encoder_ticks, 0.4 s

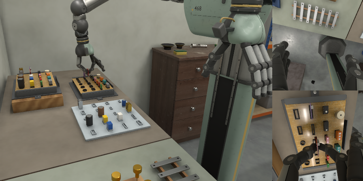R joints 101 69 -123 93 -72 6 -58, 442 -481 90, -11 2 -99, -98 15 11, 0, tips 0 -9 144, 23 83 143, 0 7 146, -23 78 145. L joints 141 59 -134 131 -76 19 -115, 399 311 273, 0 1 -100, 0 -100 -1, 126, tips 0 76 145, 23 -74 147, 0 -74 147, -23 -74 147. Torso joints 792. Base. Camera 860 598 433, -52 -77 -37, -84 55 3
3194,2835,651,3112,1226,2116,1389,0,0,-9,144,23,83,143,0,7,146,-23,78,145,3649,2724,525,3544,1179,2260,736,126,0,76,145,23,-74,147,0,-74,147,-23,-74,147,792,0,0,2048

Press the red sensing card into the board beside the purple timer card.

3160,2832,643,3055,1260,2119,1341,0,0,12,132,23,88,140,0,-26,125,-23,78,145,3649,2724,525,3544,1179,2260,736,126,0,76,145,23,-74,147,0,-74,147,-23,-74,147,792,0,0,2048
